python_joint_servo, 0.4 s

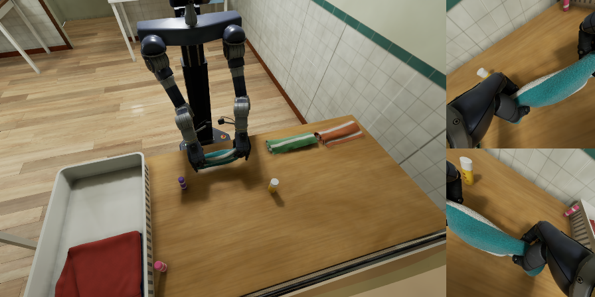R joints -27 36 24 88 -8 -87 5, 574 -89 886, -6 17 -98, 100 0 -6, 9, tips 15 27 125, 22 50 126, 5 50 125, -13 48 122, -28 88 110. L joints 3 36 -20 88 10 -87 24, 573 80 886, -5 -17 -98, -100 0 5, 8, tips 18 -27 124, 20 -51 126, 2 -49 126, -13 -48 122, -28 -88 110. Torso joints 555. Base. Camera 1124 -126 1733, -58 15 -80, 26 97 -1
right.servo_j([-0.469, 0.637, 0.412, 1.539, -0.134, -1.520, 0.081])
right.gripper.move(0.009)
right.move_thumb(0.015, 0.027, 0.125)
right.move_index(0.022, 0.050, 0.126)
right.move_middle(0.005, 0.050, 0.125)
right.move_ring(-0.013, 0.048, 0.122)
right.move_little(-0.028, 0.088, 0.110)
left.servo_j([0.048, 0.627, -0.357, 1.539, 0.167, -1.510, 0.415])
left.gripper.move(0.008)
left.move_thumb(0.018, -0.027, 0.124)
left.move_index(0.020, -0.051, 0.126)
left.move_middle(0.002, -0.049, 0.126)
left.move_ring(-0.013, -0.048, 0.122)
left.move_little(-0.028, -0.088, 0.110)
torso.move(0.555)
base.move(0.000, 0.000, 0.000)

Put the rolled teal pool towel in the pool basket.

right.servo_j([-0.490, 0.709, 0.419, 1.645, -0.173, -1.719, 0.064])
right.gripper.move(0.000)
right.move_thumb(0.019, 0.060, 0.112)
right.move_index(0.019, 0.031, 0.117)
right.move_middle(0.005, 0.042, 0.121)
right.move_ring(-0.012, 0.047, 0.122)
right.move_little(-0.028, 0.089, 0.110)
left.servo_j([0.058, 0.701, -0.371, 1.641, 0.210, -1.704, 0.460])
left.gripper.move(0.000)
left.move_thumb(0.019, -0.060, 0.111)
left.move_index(0.019, -0.032, 0.117)
left.move_middle(0.005, -0.039, 0.120)
left.move_ring(-0.013, -0.047, 0.122)
left.move_little(-0.028, -0.089, 0.110)
torso.move(0.554)
